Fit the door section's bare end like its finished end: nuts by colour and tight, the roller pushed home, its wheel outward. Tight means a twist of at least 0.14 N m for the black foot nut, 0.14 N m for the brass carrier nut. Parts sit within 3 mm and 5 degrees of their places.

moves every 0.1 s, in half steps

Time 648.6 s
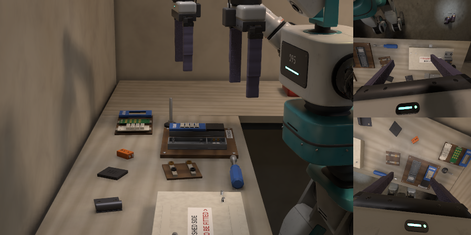C516 R503574632500600500486500599128e535520699 L532568538500600500514500401128e601517512

hold
B505500496
B518500485
B533499474
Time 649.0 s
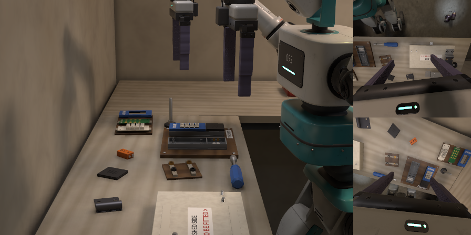C516 R499574635499600500489500599128e534520700 L526568539499600500511500401128e596517512

B540499468
L494502501 B536499471
B522500482
hold
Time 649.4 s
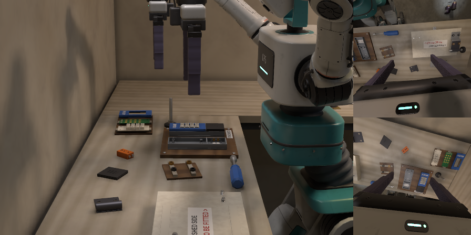C516 R485575642500600500496500600128e525520704 L505568545500600500504500400128e572517512

L508498498
hold
hold
hold
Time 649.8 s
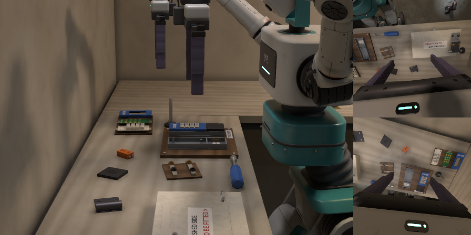C516 R487574641500600500496500600128e526520704 L507568544500600500504500400128e573517512

hold
hold
hold
L500500496500498500500
L503498490500496502500
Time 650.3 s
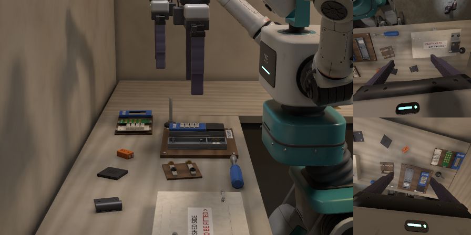C516 R487574641500600500496500600128e525520704 L507568544500600500505500400128e573517512

L503496484500494502500
L503494478500490502500e516500497
L505492472500486504500e522500497
L508492466500484504500e526502493
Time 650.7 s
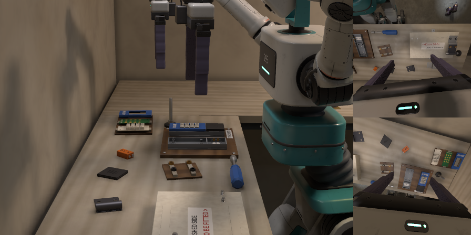C516 R487574641500600500496500600128e525521704 L507567540498600500512500401128e576518511

L510492460500482504500e529506489
L512492455502480506500e533508488
L517492451502478506500e537510488
L519492447502476506500e537512488
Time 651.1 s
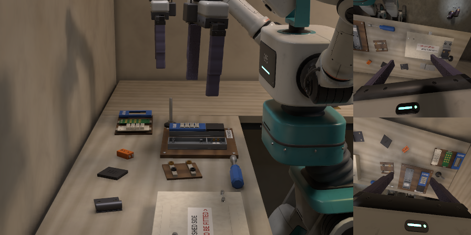C516 R487574641500600500496500600128e525520704 L510565530493600501527502404128e583519508

L521494445504474504500e539516486
L523498443506472504500e541520484
L527502441506470506500e543524484
L529506439506470506500e545528484
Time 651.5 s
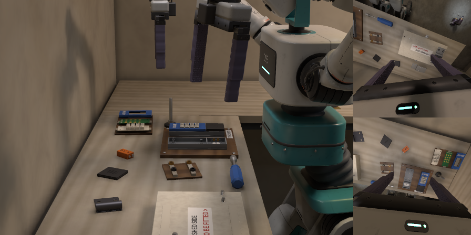C516 R487574641500600500496500600128e525521704 L515565518489599503546508412128e592524505

L531510442508470504500e543530484
L531514444512468503500e539534482
L531520446512470503500e537540482
L531528450512470503500e535544482
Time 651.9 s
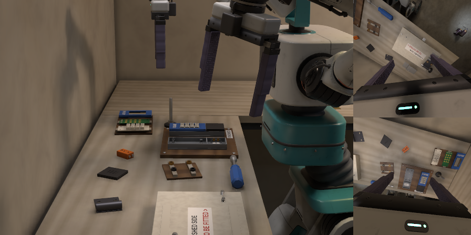C516 R487574641500600500496500600128e525520704 L522568505484598509565517426128e601532500

L530534454514470501500
L526538459516472499500
L522544465516476499500e519552483
L515548473516476499500e513560481
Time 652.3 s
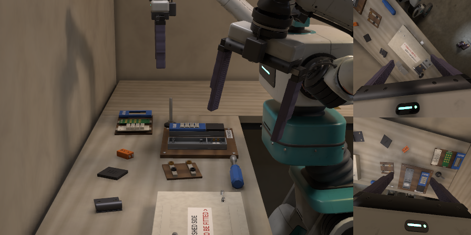C516 R487574641500600500496500600128e525520704 L528576496480597517578526443128e608543497

L511550479516478497500e503558480
L507550486516482495500e499556482
L500552492516484495500e493554484
L494550498514484493500e487552485
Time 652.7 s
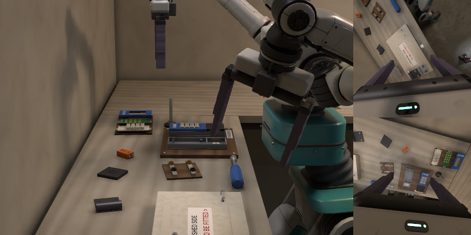C516 R487574641500600500496500600128e525520704 L529587493479594527586530459128e608556493

L488548503512486493500e481546487
L482546509513490491500e473544487
L479542513511492491500e467542486
L477536515507494490500e467538488
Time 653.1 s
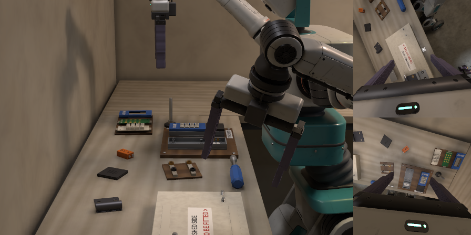C516 R487574641500600500496500600128e525520704 L526597495483592534591528470128e603566490

L475530517504494492500e466526490
L471526517503494490500e464520492
Re500502498 L471522517501496490500e460516494
L473516515499496490500e460510494
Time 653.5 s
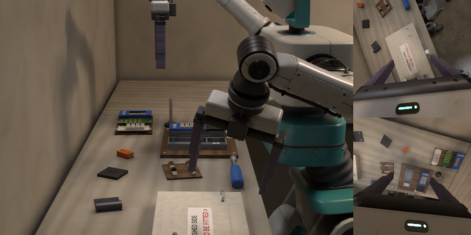C516 R487574641500600500496500600128e526521704 L520603498488593536594522474128e595571488

Re500498500 L475508513496496492500e464504496
L475506511492496492500e468498498
L476500509490496493500e468492498
L478500505490494491500
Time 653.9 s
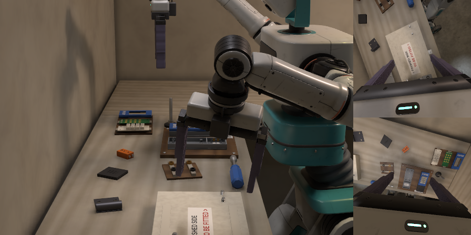C516 R487574641500600500496500600128e526520704 L514604501493595531596514476128e587570488

L480496501488494493500
L484492499488494493500e474488503
L486488495488492495500e476486503
L488486493486492495500e478488503
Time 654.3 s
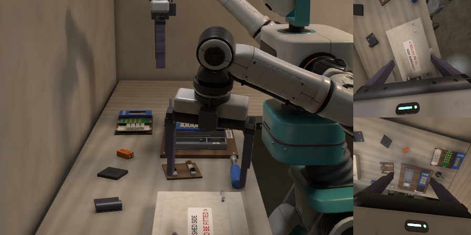C516 R487574641500600500496500600128e525520704 L510603500497597522598508481128e581568488

Re500502500 L491486489486492495500e488472503
L493486490486492497500e494470504
L493480484486490497500e498468504
L495476482484488497500e496468504
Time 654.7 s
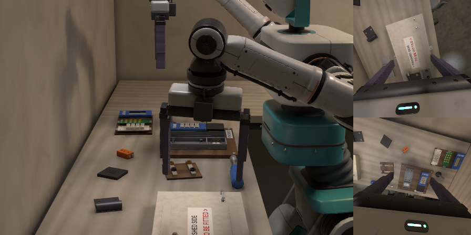C516 R487574641500600500496500600128e525520704 L509600498499599513599503485128e578563489

L499480484486490497500e496474504
L501488488490492497500e496480504
L499488488492494500500
L499488490492494500500
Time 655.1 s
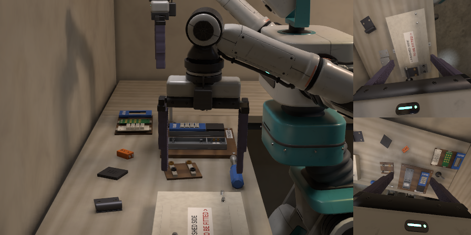C516 R487574641500600500496500600128e526521704 L508596495500600505600501492128e578559489

L501490490492494500500
L502492492494496500500
L502494496e500486502
L500496498498498500500e500486502
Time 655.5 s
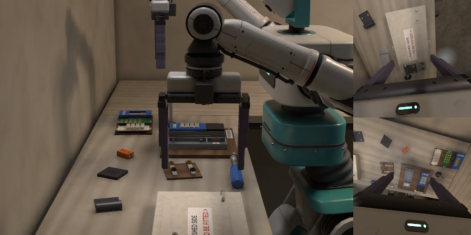C516 R487574641500600500496500600128e526520704 L509595494500600500600500495128e578557490

hold
hold
hold
L480508499500500500494
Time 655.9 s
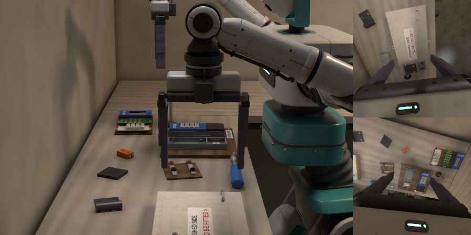C516 R487574641500600500496500600128e525520704 L508595494500600500600500496128e578556490

L456518502500500500481e468482508
L426530502e447474515
L402538503500500500466e427464526
L386544504e410464537
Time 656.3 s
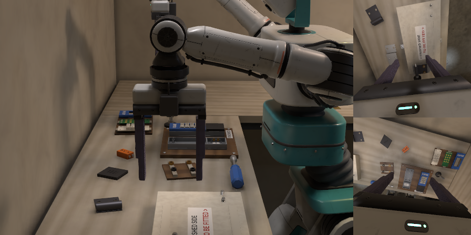C516 R487574641500600500496500600128e526520704 L491602494501600500600499496094e566550493

L380548504500500502488e397476547
L386554504e397494551
L398560503500500502496e403518551
L426570502e430536534
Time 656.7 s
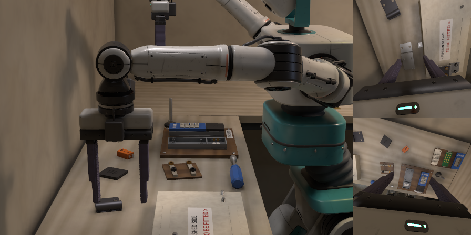C516 R487574641500600500496500600128e526520704 L468614495501600501600499496078e543549505

L456576502
L480564499
L492546500
L498524500
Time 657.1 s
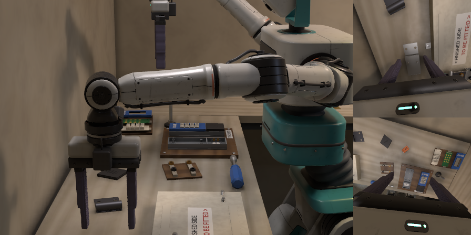C516 R487574641500600500496500600128e525520704 L464626495501600500600499496078e537556507

L500508498
hold
hold
L500514498
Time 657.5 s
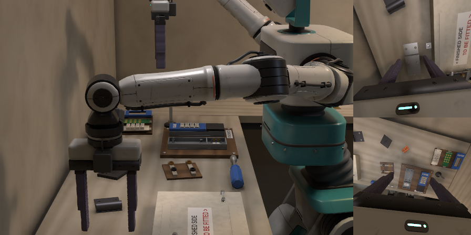C516 R487574641500600500496500600128e525520704 L464627495500600500600500496078e538556506

L500530498
L500540498
L500540498
L500532498
